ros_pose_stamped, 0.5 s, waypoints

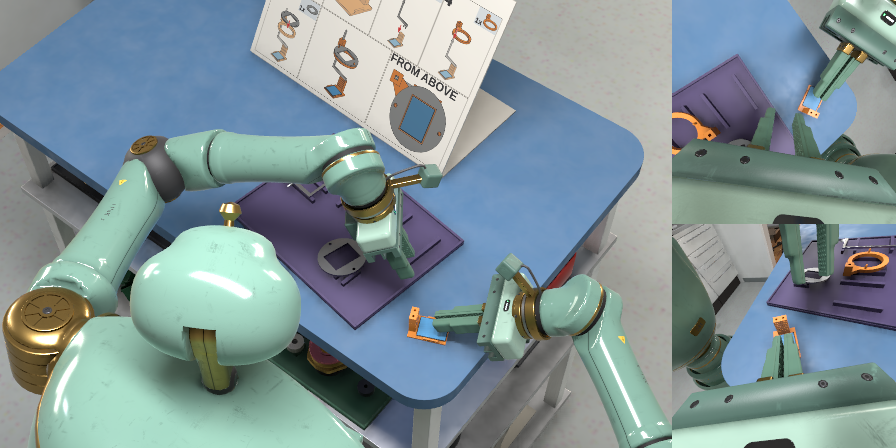R 459 -104 32, -21 84 -49, 97 24 0, 3. L 493 -24 80, 10 -35 -93, -89 -44 8, 26. Base. Camera -300 -412 1363, 50 32 -80, 50 -87 -3
right_pose: {position: {x: 0.4591, y: -0.1042, z: 0.0315}, orientation: {x: -0.530, y: -0.682, z: -0.311, w: 0.396}}
right_gripper: {position: 0.0031}
left_pose: {position: {x: 0.4928, y: -0.0242, z: 0.0804}, orientation: {x: 0.838, y: -0.513, z: 0.136, w: 0.129}}
left_gripper: {position: 0.0260}
base: {forward: 0.0000, left: 0.0000, turn_left: 0.000}

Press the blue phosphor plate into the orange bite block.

right_pose: {position: {x: 0.4559, y: -0.0954, z: 0.0105}, orientation: {x: -0.533, y: -0.680, z: -0.312, w: 0.395}}
right_gripper: {position: 0.0066}
left_pose: {position: {x: 0.5501, y: 0.0476, z: 0.0824}, orientation: {x: 0.923, y: -0.370, z: 0.065, w: 0.085}}
left_gripper: {position: 0.0261}
